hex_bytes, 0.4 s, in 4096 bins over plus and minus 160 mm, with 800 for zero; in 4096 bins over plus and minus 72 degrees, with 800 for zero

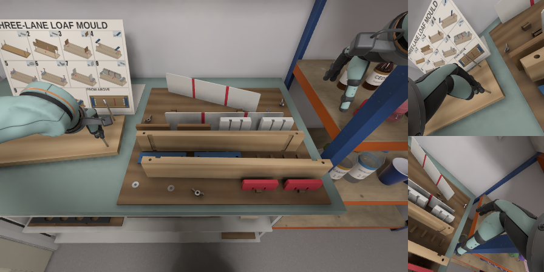R 260 215 300, 0 100 0, 17 0 99, 81, tips 13 -10 103, 18 89 104, 3 90 105. L -283 381 326, 0 100 0, 34 0 -94, 0, tips 11 -45 99, 17 -34 102, 3 -43 105. Base. Head 0 40. Camera 467, 0 76 65, 100 0 0

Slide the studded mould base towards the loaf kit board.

7FB80080180080080000080080080080080080080080080089483A800800800800FFF8008008007F48077FF7FF80D7FE800800800800800
